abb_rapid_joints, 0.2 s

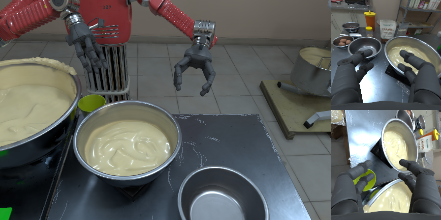R joints 84 16 -63 105 53 -82 77, 577 82 265, 55 43 -71, 82 -9 57, 61, tips 18 -39 147, 18 38 147, -18 38 147, -18 -38 147. L joints 44 53 -14 100 -121 56 -82, 692 388 270, 88 -26 -40, -25 -97 8, 60, tips 18 38 147, 18 -38 147, -18 -38 147, -18 38 147. Torso joints 369. Camera 1306 255 713, -75 7 -66, 5 100 5
T_ROB_R: MoveAbsJ [83.9,16.1,-63.3,104.7,53.5,-82.3,76.6], vmax, fine, tool0;
T_ROB_R: g_MoveTo 60.8;
T_ROB_R: Set_thumb [18.4,-38.6,146.9];
T_ROB_R: Set_index [18.4,38.2,146.8];
T_ROB_R: Set_middle [-18.4,38.2,146.8];
T_ROB_R: Set_ring [-18.4,-38.2,146.8];
T_ROB_L: MoveAbsJ [44.4,52.6,-13.9,100.2,-120.8,55.7,-81.8], vmax, fine, tool0;
T_ROB_L: g_MoveTo 60.4;
T_ROB_L: Set_thumb [18.4,38.4,146.8];
T_ROB_L: Set_index [18.4,-38.0,146.6];
T_ROB_L: Set_middle [-18.4,-38.0,146.6];
T_ROB_L: Set_ring [-18.4,38.0,146.6];
Set_torso [368.8];

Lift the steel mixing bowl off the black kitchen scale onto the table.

T_ROB_R: MoveAbsJ [87.0,13.3,-67.5,100.9,51.4,-84.1,70.8], vmax, fine, tool0;
T_ROB_R: Set_thumb [18.4,-39.3,146.8];
T_ROB_R: Set_index [18.4,38.6,146.9];
T_ROB_R: Set_middle [-18.4,38.6,146.9];
T_ROB_R: Set_ring [-18.4,-39.3,146.8];
T_ROB_L: MoveAbsJ [50.6,48.7,-18.6,93.4,-120.9,57.7,-85.2], vmax, fine, tool0;
T_ROB_L: g_MoveTo 60.7;
T_ROB_L: Set_thumb [18.4,39.2,146.7];
T_ROB_L: Set_index [18.4,-39.0,146.6];
T_ROB_L: Set_middle [-18.4,-39.0,146.6];
T_ROB_L: Set_ring [-18.4,38.9,146.6];
